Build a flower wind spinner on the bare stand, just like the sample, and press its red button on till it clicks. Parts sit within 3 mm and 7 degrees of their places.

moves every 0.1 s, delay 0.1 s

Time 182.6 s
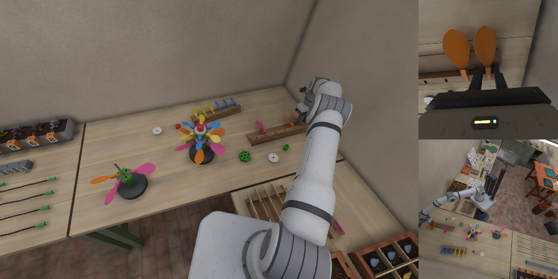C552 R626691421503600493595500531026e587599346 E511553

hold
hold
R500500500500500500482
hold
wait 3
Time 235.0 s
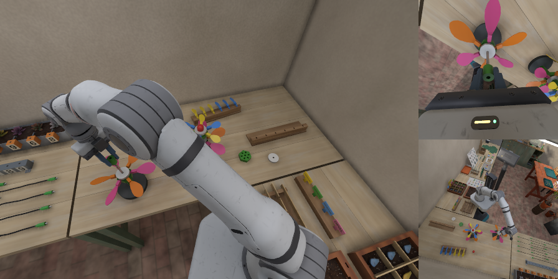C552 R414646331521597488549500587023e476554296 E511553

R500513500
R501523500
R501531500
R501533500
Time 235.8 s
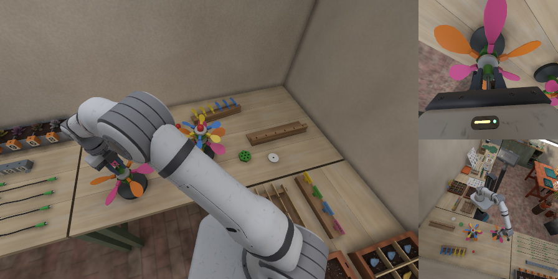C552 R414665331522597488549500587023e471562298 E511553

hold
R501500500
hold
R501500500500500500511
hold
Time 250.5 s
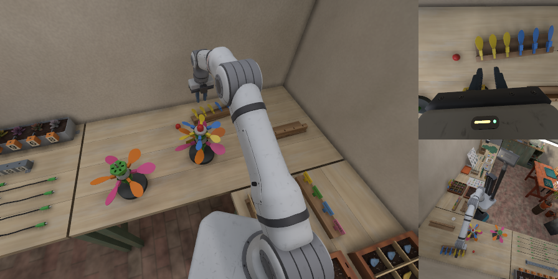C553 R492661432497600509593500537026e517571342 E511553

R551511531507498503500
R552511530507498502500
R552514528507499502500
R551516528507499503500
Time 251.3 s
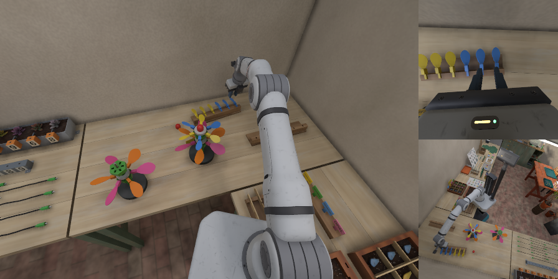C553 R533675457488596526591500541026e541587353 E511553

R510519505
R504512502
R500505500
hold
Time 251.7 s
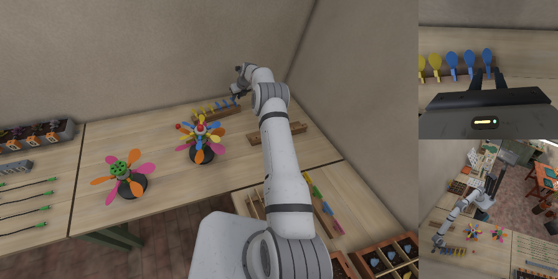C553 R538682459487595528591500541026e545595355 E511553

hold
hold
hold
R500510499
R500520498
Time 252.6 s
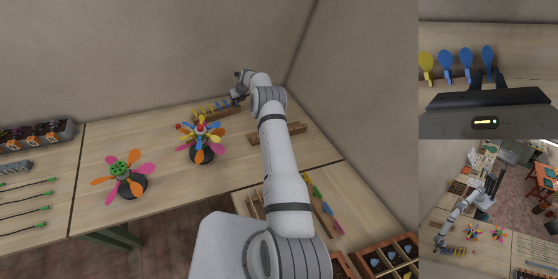C553 R537690458488595528592500540026e545599356 E511553

hold
hold
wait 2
R499499500500500500482
hold
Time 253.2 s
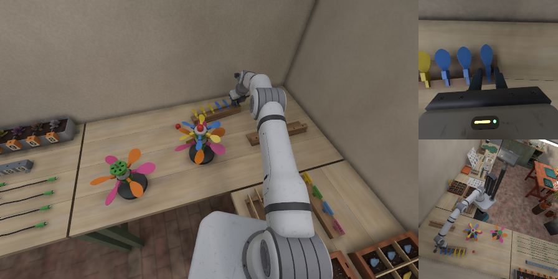C553 R538691459488595528592500540026e545600356 E511553

R500500499
hold
hold
R500500500
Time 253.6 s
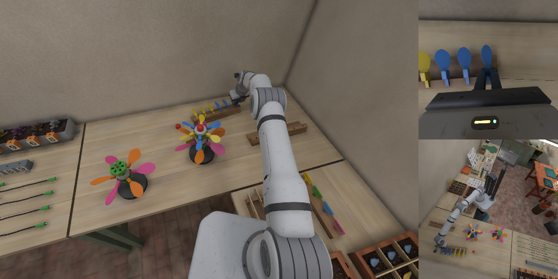C553 R538691458488595528592500540010e545600356 E511553

R500495500
R500488500500500500497
R496478498500498500500
R489470494500496500500
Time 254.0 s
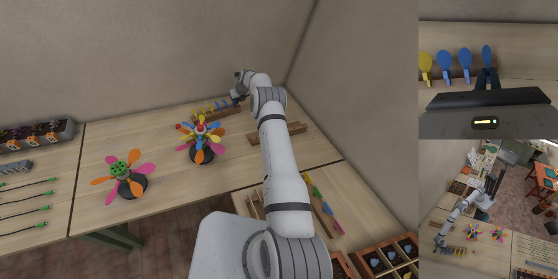C553 R538689458488595528592500540009e545598356 E511553

R477466488500493500500
R463467480500489500500
R454470475500486500500
R449474473500484500500
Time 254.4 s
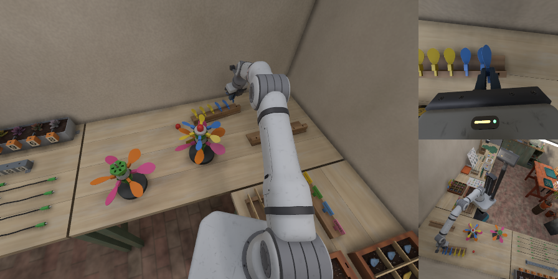C553 R528676453485595527587500550008e540584352 E511553

R448478472500484500500
R448481472500484500500
R448482471500483500500
R448483470499483500500
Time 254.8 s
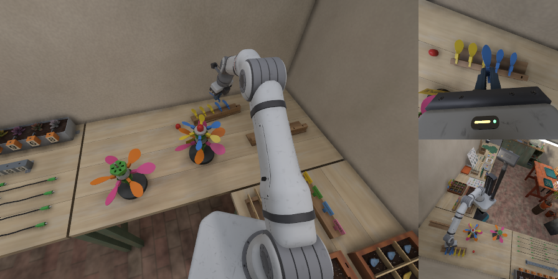C552 R506666441479595523573499569008e531570345 E511553

R449484468499484500500
R450484466500485501500
R451484464500485501500
R453484462500485500500
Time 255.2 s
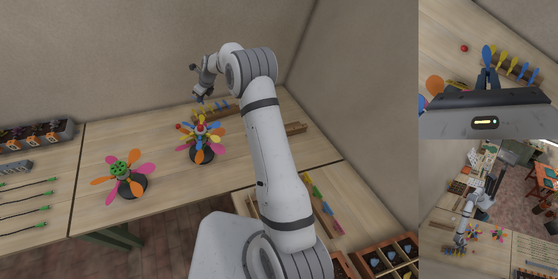C553 R484659427474595517554499584008e522561338 E511553

R455485459500486500500
R457486457500487500500
R459487455499487500500
R460487454499487501500
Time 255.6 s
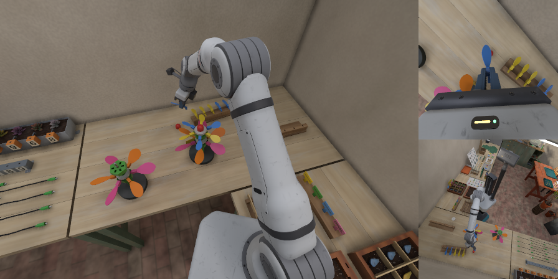C552 R464653409471595512535499594008e514552328 E511553

R461488453499488501500
R463488451500489500500
R464488450500489500500
R465488450500489500500
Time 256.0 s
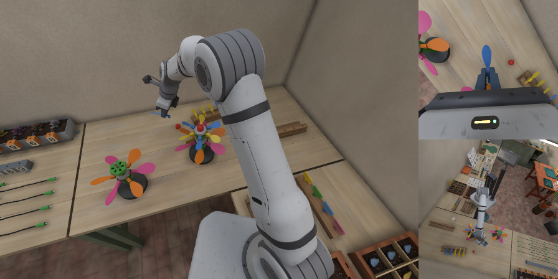C553 R447648389469595506517499598008e507545317 E511553

R465489450499489500500
R465489450499489500500
R464488450500489501500
R464489450500489501500
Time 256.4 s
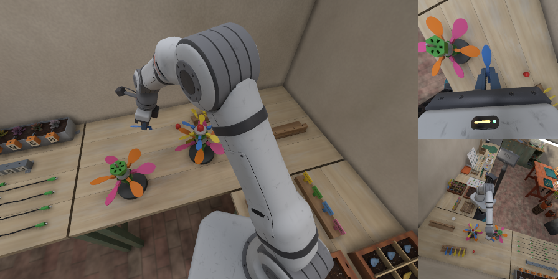C552 R432643367469595501501499600008e502539306 E511553

R465490450499489500500
R465493450499489500500
R464498450500489500500
R465505451500489500500
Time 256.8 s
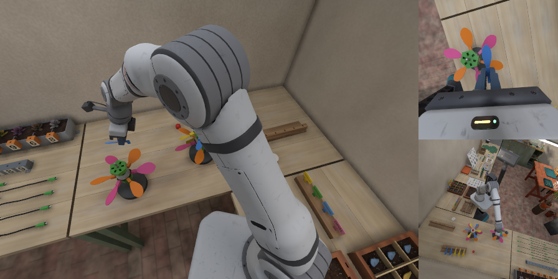C552 R417639345469595496484499599008e497537296 E511553

R470514458499490501500
R479524470499493501500
R488526483500496500500
R495521493
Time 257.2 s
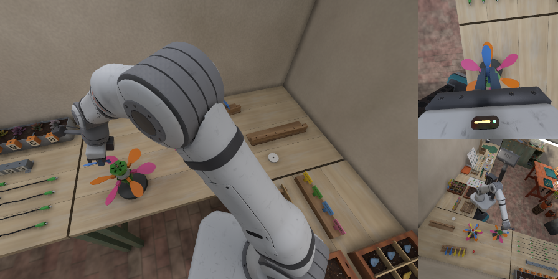C552 R405644327470595491471500596008e489539291 E511553

R499513498
R501506500
hold
hold
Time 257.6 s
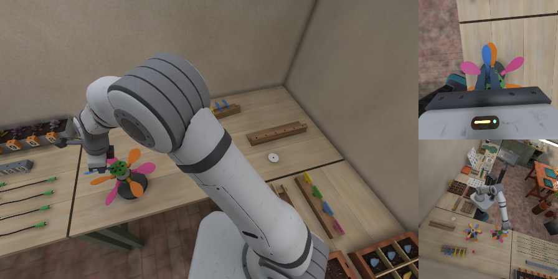C552 R403651325470595491469499595008e486542291 E511553

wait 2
R500501503
R500503506500501501500
R500504508
R500504507
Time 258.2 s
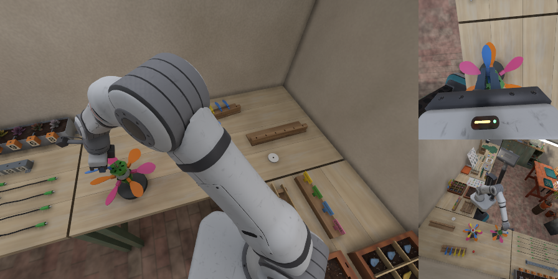C552 R403651326469595491470499595008e486542292 E511553

R500505504
R500507501
R500508500
R500508500
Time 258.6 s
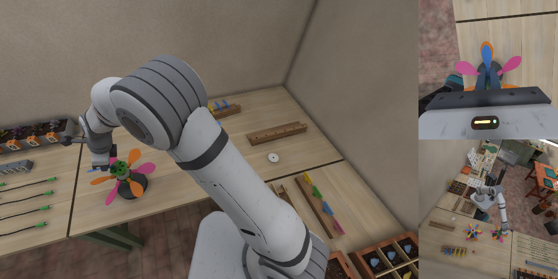C552 R403654328469595491470499595008e485544294 E511553

R500506500
R501503500
R501501500
hold
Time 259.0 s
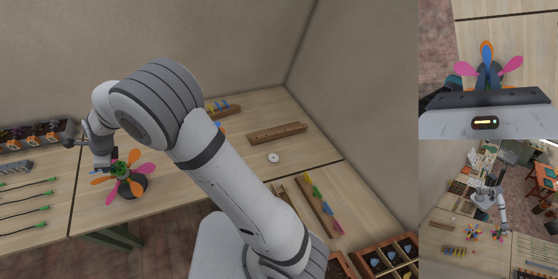C552 R403657328469595491470499595008e484545294 E511553

hold
R500500500500500500512
hold
hold
hold
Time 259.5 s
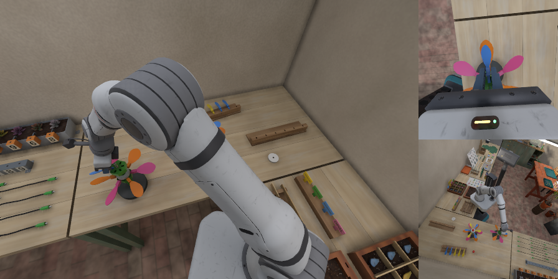C552 R403657328469595491470499595018e484545294 E511553

hold
hold
R500494500
R500485500
R504474505500501500506
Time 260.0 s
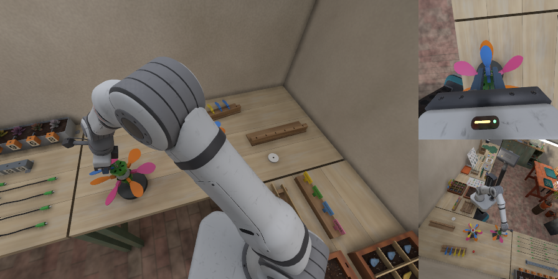C553 R403655328469595491470499595020e485545294 E511553

R511466513500504500500
R521467526500507499500
R531478539500510499500
R537490547500513499500
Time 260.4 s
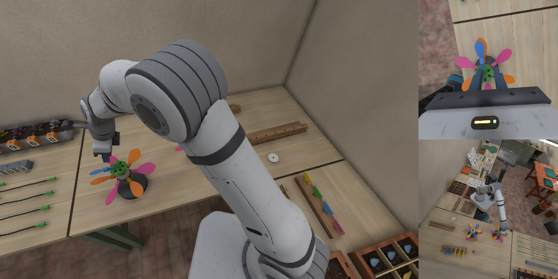C552 R410642336469595494478499597026e491539294 E511553

R540500550500514498500
R540506549500513498500
R539509549500513498500
R539511549500513498500
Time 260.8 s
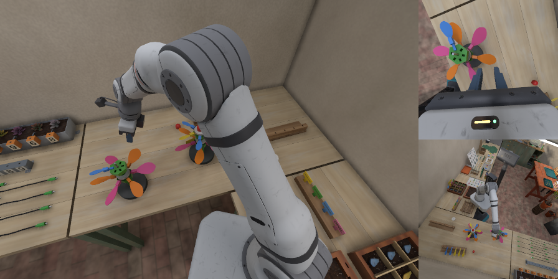C552 R426642358470595499497500600026e499538301 E511553

R540511549500513498500
R540511549500514499500
R540511549501514499500
R541512548500514498500
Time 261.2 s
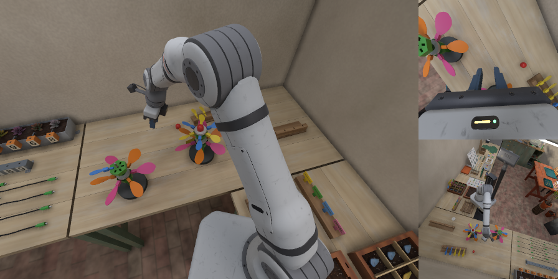C552 R444647379472596505518500598026e505541311 E511553

R542512546500514498500
R543512545500514498500
R543511545500515498500
R544512544500515498500
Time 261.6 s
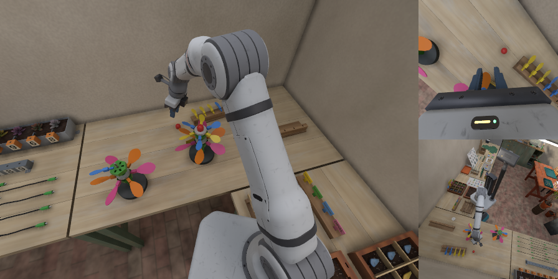C552 R462652400477597509538500593026e510547322 E511553

R546513542500515498500
R547513541499516498500
R548513540499516499500
R548514539499516499500
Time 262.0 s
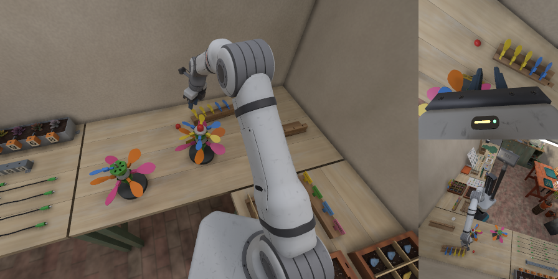C552 R481658418482597513559500581026e517555332 E511553

R549514538500516498500
R549514538500517498500
R549515537499517499500
R549518536499516499500
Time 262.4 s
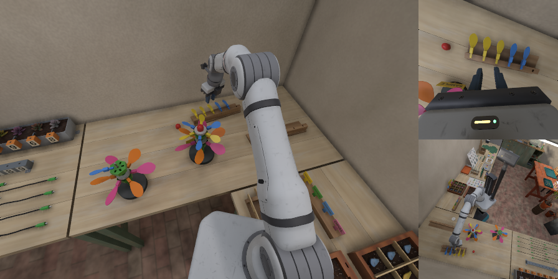C552 R503664435487598516577500564026e526566342 E511553

R547522535499516499500
R541525531499514499500
R533527525499511499500
R521525516500507499500
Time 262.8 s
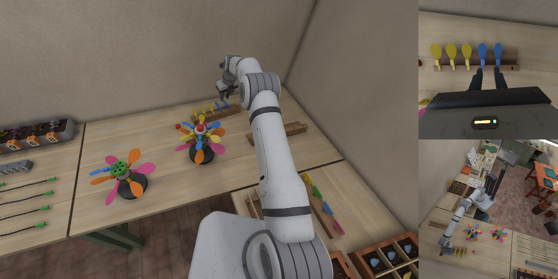C553 R522674450492598515589500546026e534585352 E511553

R510520508
R503513503501501500500
hold
hold
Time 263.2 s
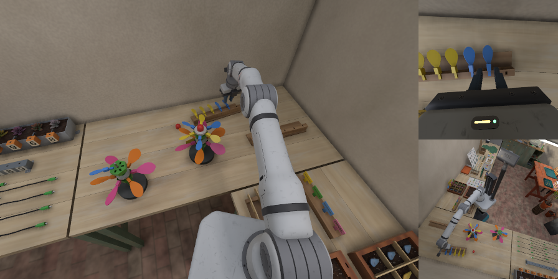C553 R526682453493598516591500541026e537597355 E511553

R500499499
hold
hold
hold
R500510500500501500500
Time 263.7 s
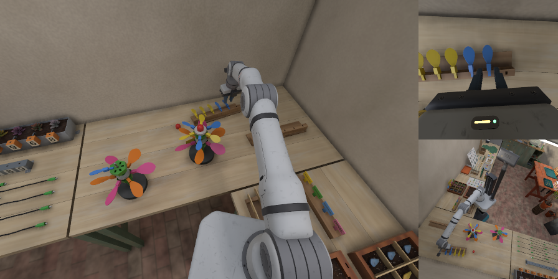C553 R526682453493598516591500541026e537596355 E511553

R500521500
R500525500
R500520500
R500510500
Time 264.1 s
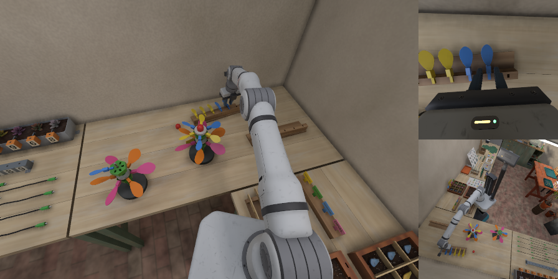C553 R526689453493598516591500541026e537601356 E511553

hold
hold
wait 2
R500500500500500500482
hold
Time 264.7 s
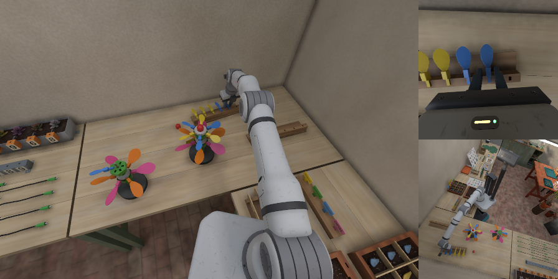C553 R526691453493598516591500541026e537603356 E511553

hold
hold
hold
hold
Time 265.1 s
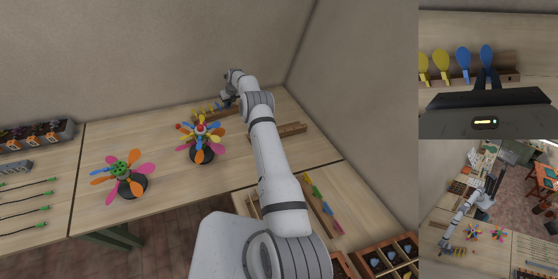C553 R526692453493598516591500541010e537603356 E511553

R500498499
R501491499
R499482499500500500497
R493473495500501500500
